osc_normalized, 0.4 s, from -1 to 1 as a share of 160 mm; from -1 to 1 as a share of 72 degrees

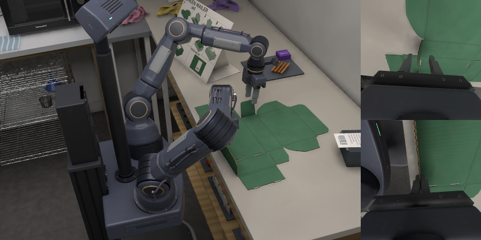R 335 -61 46, 0 0 -100, 99 11 1, 3. L 515 134 91, -10 -1 -99, 11 -99 0, 44. Base. Camera -16 -1250 1109, 13 79 -60, 97 -22 -7

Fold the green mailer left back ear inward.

[0.000, 0.000, 0.000, 0.000, 0.000, 0.000, 1.00, 0.006, -0.009, -0.073, -0.009, 0.064, 0.000, 0.26, 0.000, 0.000, 0.000]
